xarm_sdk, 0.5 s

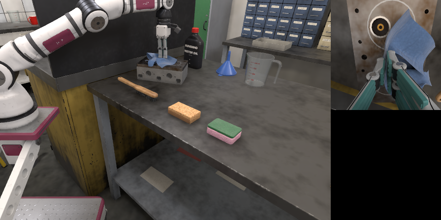R 681 -596 980, -2 1 -100, -95 30 2, 3. Camera -402 -585 1281, 86 -2 -50, -2 -100 1
arm.set_servo_cartesian([681.0, -595.8, 980.1, 179.0, 0.0, -107.5])
arm.set_gripper_position(19)

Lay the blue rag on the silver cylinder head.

arm.set_servo_cartesian([698.9, -603.1, 972.0, 180.5, -0.1, -107.6])
arm.set_gripper_position(41)
